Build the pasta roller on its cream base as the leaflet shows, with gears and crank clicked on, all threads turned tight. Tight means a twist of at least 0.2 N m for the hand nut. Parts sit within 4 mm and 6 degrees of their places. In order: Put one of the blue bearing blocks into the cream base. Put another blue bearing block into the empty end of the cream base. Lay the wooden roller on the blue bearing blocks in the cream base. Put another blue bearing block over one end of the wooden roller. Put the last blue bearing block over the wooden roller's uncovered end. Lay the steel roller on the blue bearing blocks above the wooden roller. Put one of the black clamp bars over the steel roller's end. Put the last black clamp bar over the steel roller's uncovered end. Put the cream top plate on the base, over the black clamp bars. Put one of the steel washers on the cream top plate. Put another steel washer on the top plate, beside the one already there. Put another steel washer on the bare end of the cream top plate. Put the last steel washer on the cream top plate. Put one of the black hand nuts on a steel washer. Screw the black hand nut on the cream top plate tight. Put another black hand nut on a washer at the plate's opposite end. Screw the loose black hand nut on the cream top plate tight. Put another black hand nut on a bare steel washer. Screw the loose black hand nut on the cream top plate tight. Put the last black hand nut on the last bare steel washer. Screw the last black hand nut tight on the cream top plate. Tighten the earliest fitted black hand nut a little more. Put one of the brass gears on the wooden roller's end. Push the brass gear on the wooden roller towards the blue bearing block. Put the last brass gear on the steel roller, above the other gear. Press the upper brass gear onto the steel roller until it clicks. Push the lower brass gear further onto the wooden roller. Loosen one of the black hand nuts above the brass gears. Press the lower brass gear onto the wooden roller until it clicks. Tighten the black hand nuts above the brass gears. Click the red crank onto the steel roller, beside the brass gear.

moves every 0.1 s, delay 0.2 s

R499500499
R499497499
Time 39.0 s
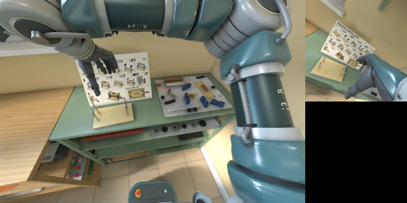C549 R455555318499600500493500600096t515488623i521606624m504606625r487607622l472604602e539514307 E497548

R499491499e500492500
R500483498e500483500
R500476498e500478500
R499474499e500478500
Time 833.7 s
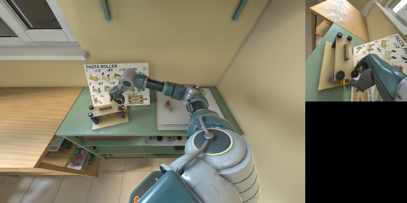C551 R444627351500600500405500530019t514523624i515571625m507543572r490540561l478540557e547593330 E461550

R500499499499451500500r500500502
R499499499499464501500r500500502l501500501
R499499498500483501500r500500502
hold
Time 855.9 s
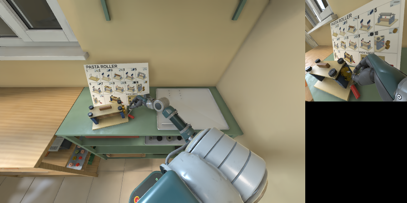C551 R464637350418554479474500597000t515539624i516557626m506544574r490540566l479539559e562633276 E461550

Rt500503499i500497499
Rt501508497i502492497m500500498r500500498l500500499
Rt501510497i502490497m500500497r500500497l501500497
R500500498t500504499i500498499m500500497
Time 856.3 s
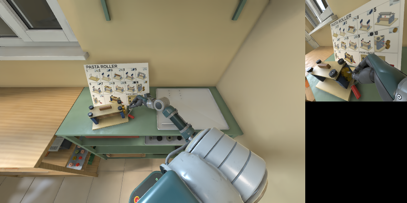C551 R463636351418553478474500597000t515541625i516552626m506544574r490540566l478539559e562632277 E461550

Rt500503499i499500500
R499500498m500500501r500500501l500500501
Rt501505498i501498499
Rt501507498i501495498m501500500r500501500l500500501
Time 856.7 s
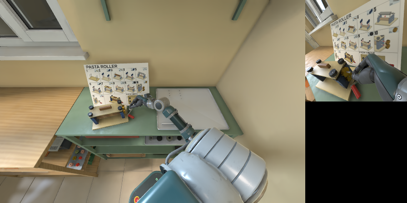C551 R464637350418553478474500597000t515540625i517551626m506544571r490540563l479539556e562632277 E461550

Rm500500498r500501498l500500499
Rt500503499i500501500m500500499r500500499l500500499
Rt500502499m500500501r500500501l500500501
Ri500502501m500500502r500500503
Rm500500502l500500502
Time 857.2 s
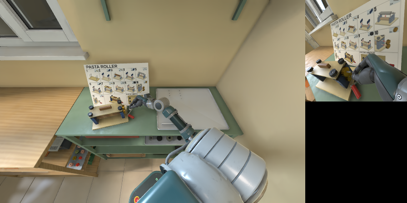C551 R463637350418553478474500597000t514539625i517550625m506544571r490541563l479540557e562633277 E461550

Rt500505499i500499500
R499498498500500499500t501507498i501496498r499500500l501500500
R495489493498500497500t501501499i500501500
R489477486496499494500t501491500i499510501m500500501
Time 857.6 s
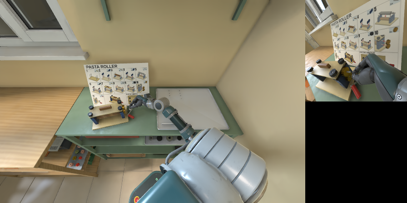C551 R463637350418553478474500597000t514540625i517552626m506544573r490541565l478539559e562633277 E461550

R483465478494498490500t500484500i498516500r500500501l500500501
R479460473492499485500m500500501
R480468470491504480500
R486481471493510477500
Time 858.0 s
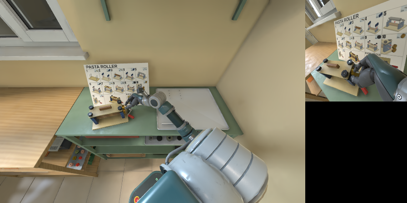C551 R458626343425560472473510596008t515530624i516563626m506544574r490541565l479539559e558632282 E461550

R496494479498517478500
R506505488503521481500
R513521496508523487500
R516535501511524492500
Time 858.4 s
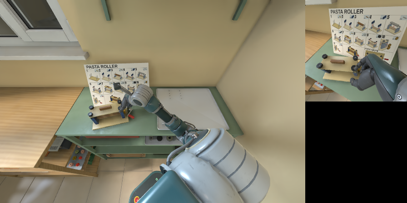C551 R454620334441579480496522597016t515525624i516568626m506544574r490541566l479540560e545630296 E461550

R516545503512521496500t500501500e522509470
R513548504511516499500e525507469
R510540503509511500500e519505474
R507528502506507500500
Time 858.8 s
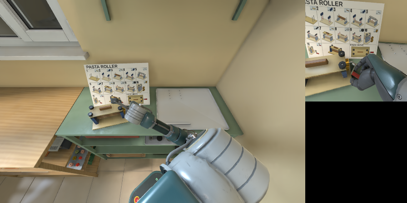C551 R461636336449585510529506595015t515525624i516568626m506544574r490541566l479540560e548633289 E461550

R503514501503504500500
hold
R500500499
hold
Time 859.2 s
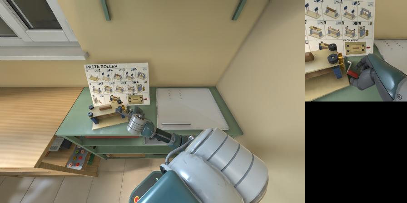C551 R464647338450584521538500592015t515526624i516568626m506544574r490541566l479540560e553635281 E461550

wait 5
R500499499
hold
hold
R496502504502501505500
R493506507503502508500t500502500i499497500
R494511505502502506500t500508500i500492500
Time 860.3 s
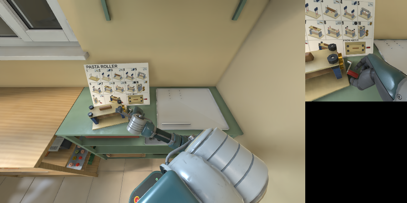C551 R463646338449584521538500592015t515526624i516568626m506544574r490541566l479540560e553635281 E461550

R497512502501501503500t500502500i500498500
R499507500t501508498i501492497m500500499r500500499l500500499
R499502499501500501500t500502500i500495500m499500500r500499500l500499500
Rt500502500i499502500m500500501
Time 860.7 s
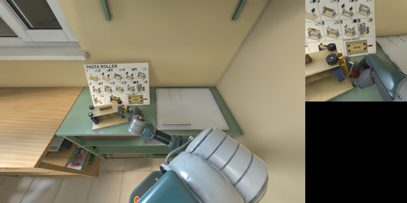C551 R461651340444579525540500591008t515530624i515564626m506544574r490541566l479540560e554635278 E461550

Rt500498500i500502500m500500501
Rt501504499i501495498m500500499r500501499l501501499
R500499499t500506498i501493498m500500497r500500497l501501498
Rt500507498i501491498m500500497r500500497l501500497
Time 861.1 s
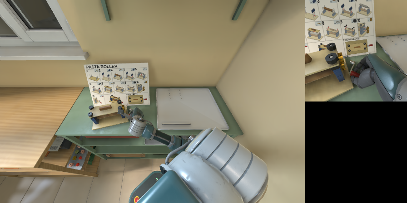C551 R461651340443578525540500591006t515532624i515562625m506544575r490540566l478539560e554635277 E461550

Rt500508498i501491498m500500497r500500497l500500497
Rt501508498m500500497r500500497
R500498498t501509498m500500497l500501498
R500489498i501491497m500500497r500501498l500501498
